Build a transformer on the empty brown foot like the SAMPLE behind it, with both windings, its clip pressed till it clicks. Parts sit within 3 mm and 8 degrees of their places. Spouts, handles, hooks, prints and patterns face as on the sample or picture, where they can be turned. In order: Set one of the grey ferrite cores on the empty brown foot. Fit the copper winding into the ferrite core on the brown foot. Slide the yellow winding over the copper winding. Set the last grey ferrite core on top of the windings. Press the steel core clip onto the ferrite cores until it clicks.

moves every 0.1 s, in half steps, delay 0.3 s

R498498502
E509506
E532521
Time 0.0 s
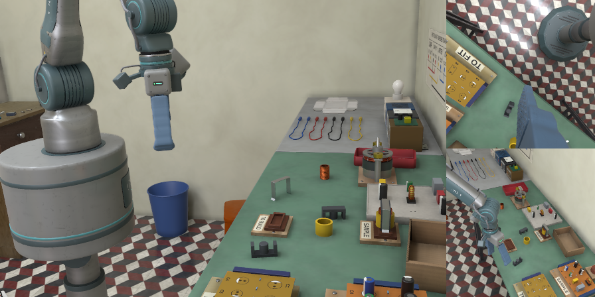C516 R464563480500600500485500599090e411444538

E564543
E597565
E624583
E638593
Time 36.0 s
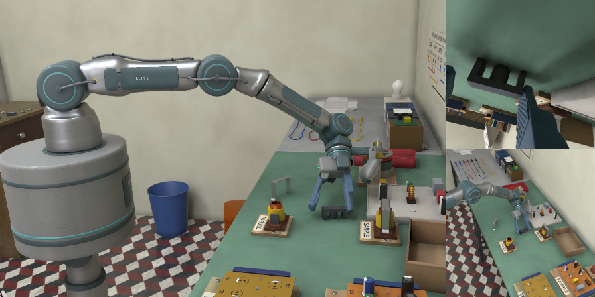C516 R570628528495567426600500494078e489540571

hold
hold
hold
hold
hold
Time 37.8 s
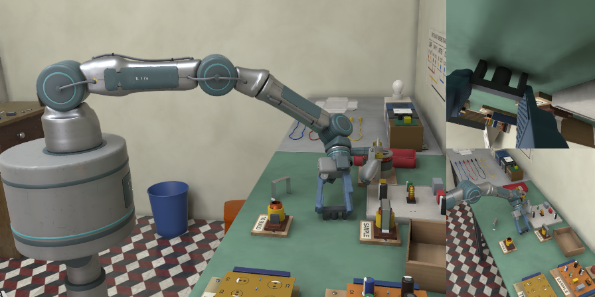C516 R570628528495567426600500494059e489539571

R464460501500466500500
R460466500502464500500
R460472502502464502500
R459476501500464502500
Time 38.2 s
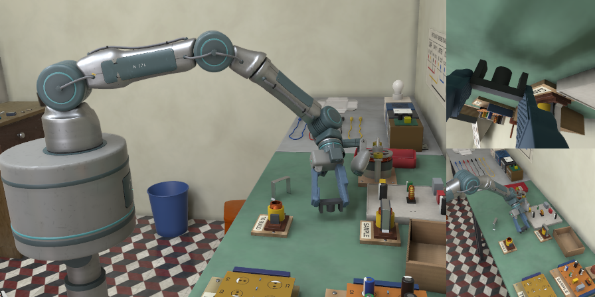C516 R566620528509566426599499511059e486517571

R459476500500464500500
R460476499500464500500
R461476501499464502500
R461478503499464502500
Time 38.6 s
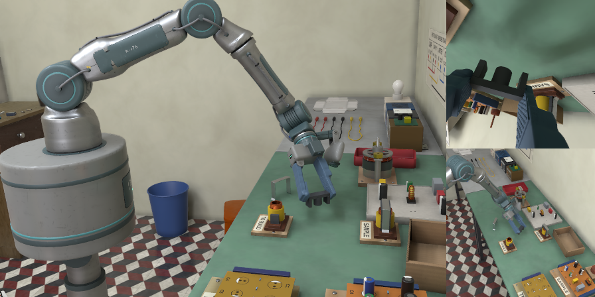C516 R557615528529567431592499538059e480497569

R461480503500464500500
R460480502500464500500
R460480502500462500500
R461482505500462500500
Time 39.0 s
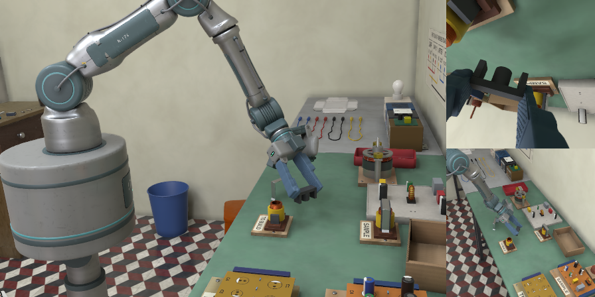C516 R549611528547566442578500562059e473485565

R460484505500462500500
R460484505500462500500
R461486503500462500500
R461488505500462500500
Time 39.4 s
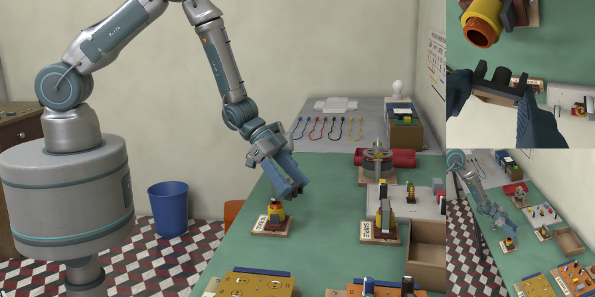C516 R540608528561566457558500581059e467476559

R463496506500466500500
R467504505500470500500
R479512506500482500500
R491516505
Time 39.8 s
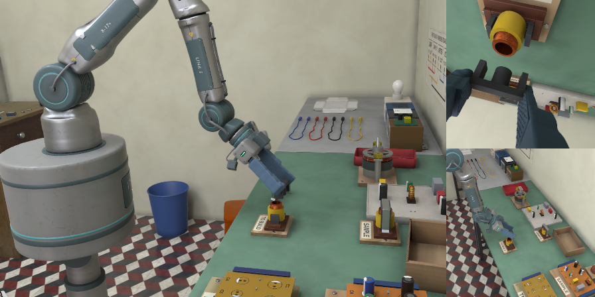C516 R532606529571566474534500594059e462472550

R499510502500498500500
hold
hold
hold
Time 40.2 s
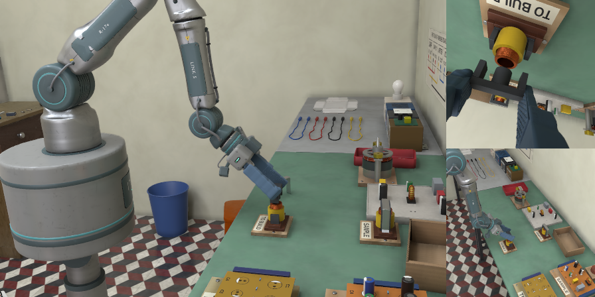C516 R530609530572566481526500597059e463474547

hold
hold
R499498502
R499498504
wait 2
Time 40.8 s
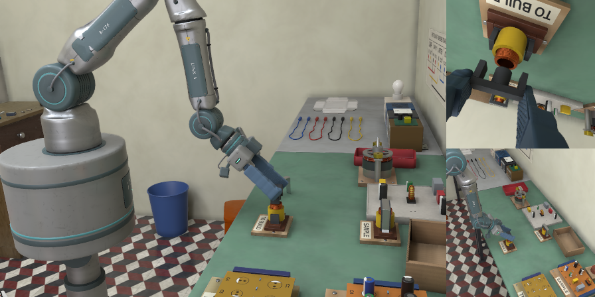C516 R530609529572566481526500597059e463474547

hold
R496502499
R493508498
R493508498
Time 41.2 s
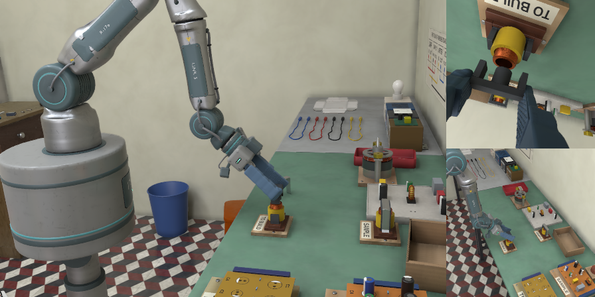C516 R530609530572566481526500597059e463474547

R496506501
R497504503
R499504502
hold
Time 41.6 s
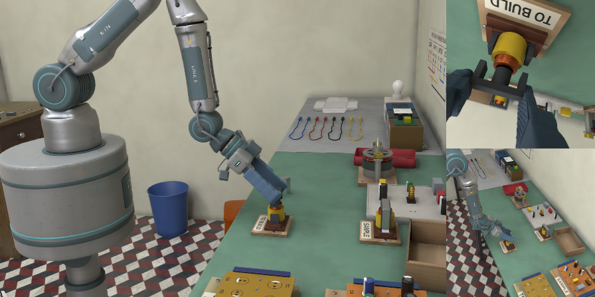C516 R530611529572566481526500597059e464476546

hold
hold
R496500501
R496506501
